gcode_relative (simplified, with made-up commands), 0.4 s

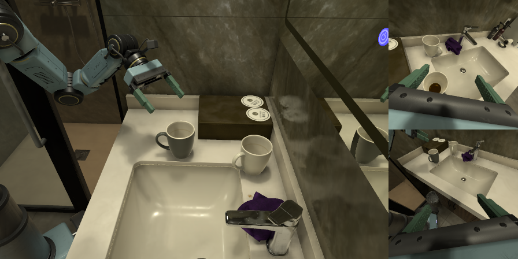R 408 -68 285, 10 78 -62, 99 -2 14, 110. L 300 520 222, 84 7 -54, 13 -99 7, 110. Camera 820 148 622, -57 53 -62, 68 73 0

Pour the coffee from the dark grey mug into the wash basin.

T2 G91 G1 X0.9 Y15.2 Z-29.5 A-0.4 B13.3 C5.9 S110.0
